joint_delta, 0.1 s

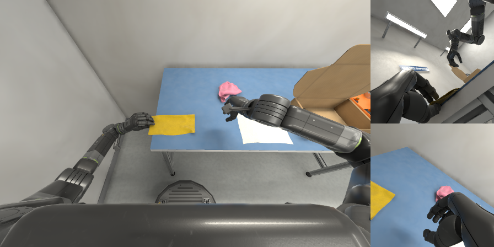R joints 54 59 -59 137 37 -81 71, 409 -184 941, 9 10 -99, 100 1 10, 21, tips 15 29 124, 21 65 125, 4 65 125, -13 65 122, -28 67 109. L joints 22 30 -23 55 -33 86 61, 448 180 814, 25 -90 -35, 0 36 -93, 6, tips 15 -34 124, 21 -55 126, 4 -55 125, -13 -54 122, -28 -61 110. Torso joints 295. Base. Head 0 54. Camera 82 0 1373, 55 0 -83, 0 -100 0

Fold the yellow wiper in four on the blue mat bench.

R500500500500500500500501t500499500i500500500m500500500r500500500l500500500 L500500500498500502499494t500495500i500506500m500505500r500506500l500506500 B500500500 E500499
